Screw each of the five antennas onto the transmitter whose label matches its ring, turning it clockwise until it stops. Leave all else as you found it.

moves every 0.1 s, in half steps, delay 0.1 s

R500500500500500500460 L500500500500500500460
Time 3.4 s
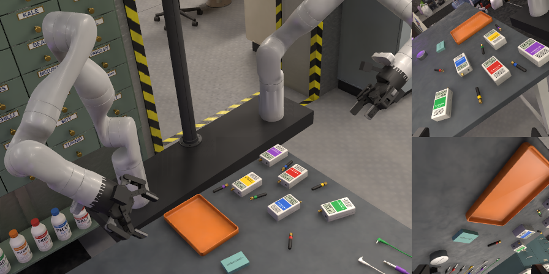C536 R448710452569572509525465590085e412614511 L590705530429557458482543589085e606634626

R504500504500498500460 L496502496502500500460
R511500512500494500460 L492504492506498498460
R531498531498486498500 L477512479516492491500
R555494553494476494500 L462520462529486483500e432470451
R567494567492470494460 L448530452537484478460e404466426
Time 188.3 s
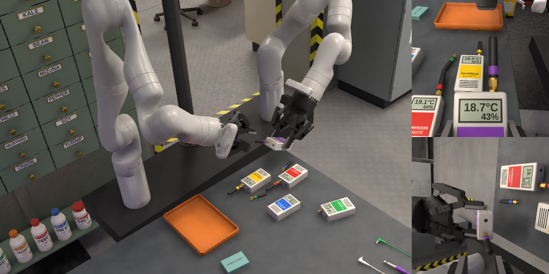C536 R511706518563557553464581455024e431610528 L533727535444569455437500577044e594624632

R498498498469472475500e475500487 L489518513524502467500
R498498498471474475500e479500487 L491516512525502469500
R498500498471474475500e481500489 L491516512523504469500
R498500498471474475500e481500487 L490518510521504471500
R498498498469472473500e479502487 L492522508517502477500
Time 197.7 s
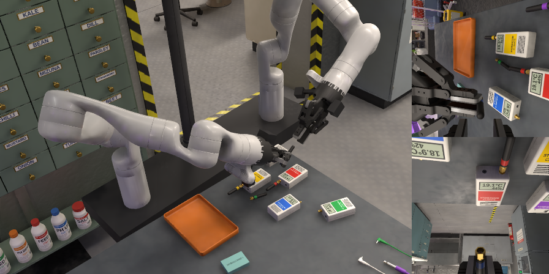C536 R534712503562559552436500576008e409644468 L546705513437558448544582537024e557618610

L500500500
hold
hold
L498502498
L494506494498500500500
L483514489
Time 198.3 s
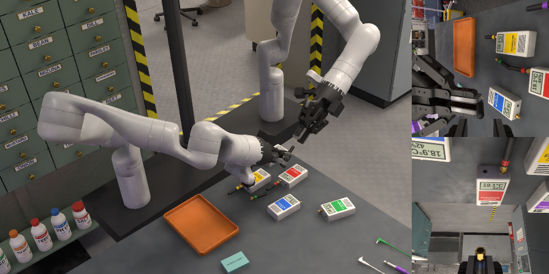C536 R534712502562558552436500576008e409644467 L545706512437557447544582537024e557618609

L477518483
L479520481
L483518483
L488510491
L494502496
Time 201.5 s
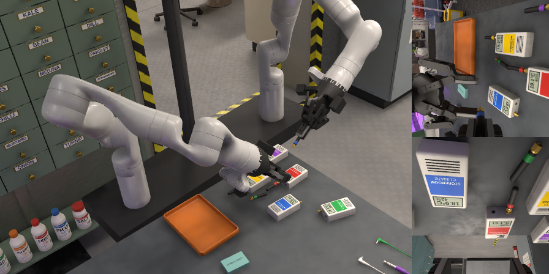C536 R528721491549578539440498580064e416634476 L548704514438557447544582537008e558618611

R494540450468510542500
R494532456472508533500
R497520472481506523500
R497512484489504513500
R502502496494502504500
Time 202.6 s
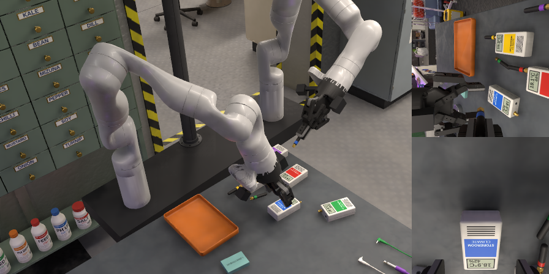C536 R527729481528594519446500584064e433628487 L547704514438557447544582537008e558618611

R506522506
R510536508
R512542507
R512542507
R510532508
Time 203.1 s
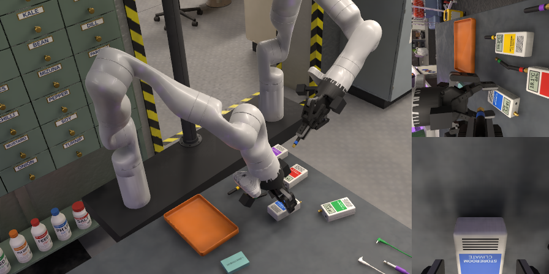C536 R530737483528594519446499584064e436630485 L547704514438557447544582537008e558618611

R506518504
hold
hold
hold
R500500500498500500470
hold
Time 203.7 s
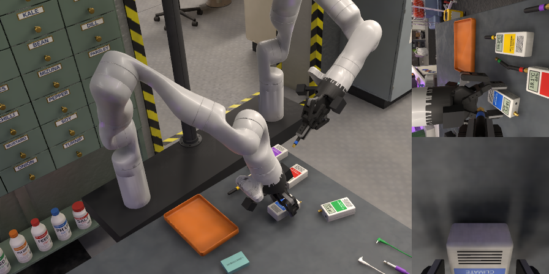C536 R531741484528594518446500584064e438632484 L547704514438557447544582537008e558618611

R500500500500500500500
hold
hold
hold
hold
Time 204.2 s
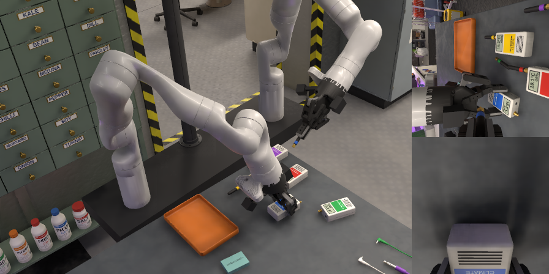C536 R531741484528594518446500584044e438632484 L547704514438557447544582537008e558618611

hold
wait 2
R500488500
R500476500
R500460502500500498500
R498454506504498496500
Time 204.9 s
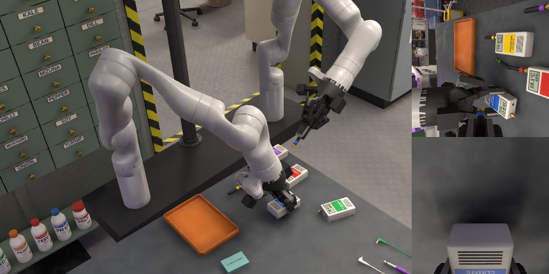C536 R531736484529594518446500584044e437630485 L547704514438557447544582537008e558618611

R493460512511496485500
R485474523521494477500
R480478533528490467500 L498500498
R480474539532488458500 L498502496
R476472537532490456500e384576417 L490510490
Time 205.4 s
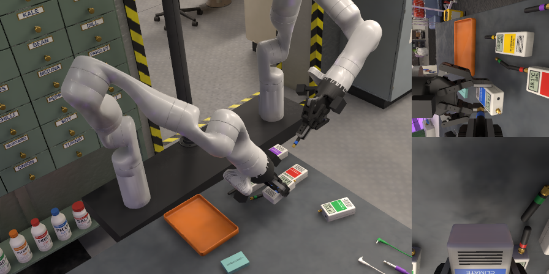C536 R527727491548579537440499580044e417634476 L547704514438557447544582537008e558618611

R478472535530490461500 L481518485
R483478527523492469500 L473522481498500502500
R491488516515496481500 L477520481
R496494508510498492500 L485514489
L494504496
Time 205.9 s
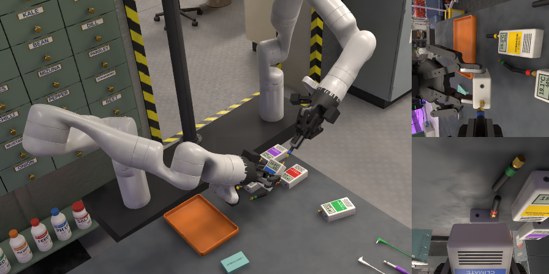C536 R523723497562558553436500576044e399651463 L542709509437556447543583536008e557620607

L500500498
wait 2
L500500500
hold
L498502498
L496504498
L494504496500500498500
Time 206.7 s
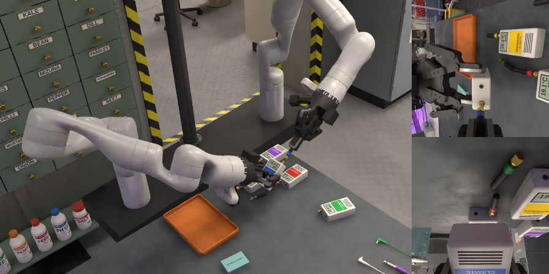C536 R523723497562558553435499576044e399651463 L542709509437556447543583536008e557620607

L494504496
L494504496
L496504496
L496504496
hold
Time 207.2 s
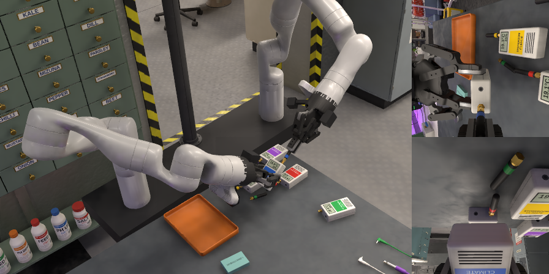C536 R523723497562558553435499576044e399651463 L540710508438557447544582536008e556620606

L498502498
L498502498498502498500
L498502498487512489500
L498502500475522477500
R500498502 L498502500467530472500e514498509
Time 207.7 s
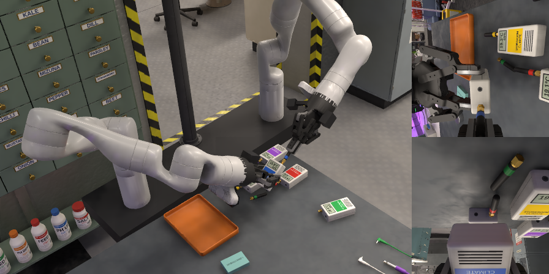C536 R523723497562558553435499576044e399651463 L540711507438557447551581528008e557620606

L498500500465532472500e531498515
L500500500467532472500e539500516
L500502500467532470500e539500518
L500502500465532470500e541502518
L500502500463532470500e545504518
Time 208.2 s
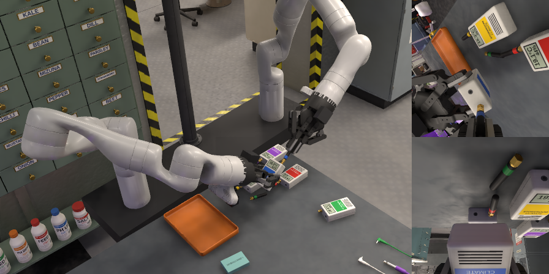C536 R522723497562558553435499576044e399651463 L540710508438557447574565483008e567620611

L500502500463534470500e547506518
R502498500500500498500 L500502500462534468500e549508518
L500502498462534466500e551510520
R500498502 L498502500460536466500e555514517
L500502500460536468500e559520515
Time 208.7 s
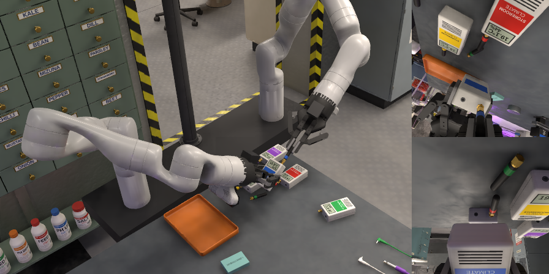C536 R523723497562558553435500576044e399651463 L540710507438558446576525440008e580622616

L500502500462534468500e561522515
L500502498462534468500e561526515
L500502498463534470500e551524510
L502502498463534470500e536520506
L500502500462534468500
